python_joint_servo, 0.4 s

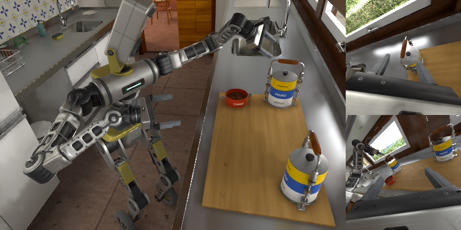R joints 65 57 -52 138 64 -31 -135, 389 -22 262, 46 88 -11, 83 -47 -30, 110. L joints 108 77 -70 102 -130 107 13, 433 541 318, 47 63 -62, 32 -78 -54, 71. Torso joints 404. Base. Camera 958 -491 791, -62 51 -60, 67 73 -7
right.servo_j([1.138, 0.991, -0.907, 2.406, 1.120, -0.535, -2.362])
right.gripper.move(0.110)
left.servo_j([1.890, 1.352, -1.222, 1.782, -2.277, 1.866, 0.235])
left.gripper.move(0.071)
torso.move(0.404)
base.move(0.000, 0.000, 0.000)

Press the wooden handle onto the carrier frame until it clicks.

finish()
